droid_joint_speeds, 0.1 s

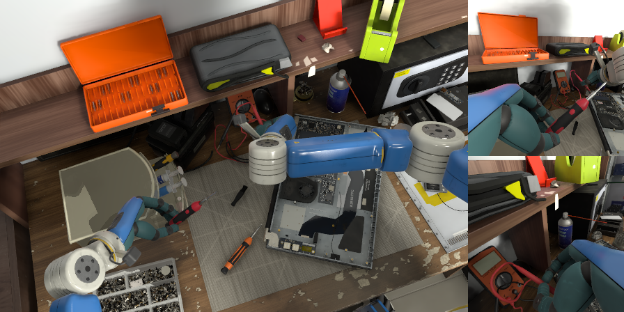R joints 64 13 -57 82 12 -113 160, 657 11 113, 67 15 -72, 7 -99 -14, 0, tips 18 36 106, 19 52 109, 7 45 62. L joints 18 79 -13 102 119 -55 8, 527 291 177, -18 -66 -73, -96 27 0, 11, tips 15 -33 124, 21 -59 125, 3 -59 125. Torso joints 506. Camera 169 279 990, 45 -17 -87, -48 -88 -7

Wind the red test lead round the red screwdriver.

[0.08, 0.26, 0.16, 0.62, 0.34, -0.13, -0.57, 1.00, 0.000, 0.000, 0.000, 0.000, 0.000, 0.000, 0.000, 0.000, 0.000, 0.01, 0.01, 0.01, 0.00, 0.01, -0.01, 0.01, 1.00, 0.000, 0.000, 0.000, 0.000, 0.000, 0.000, 0.000, 0.000, 0.000, -0.011]
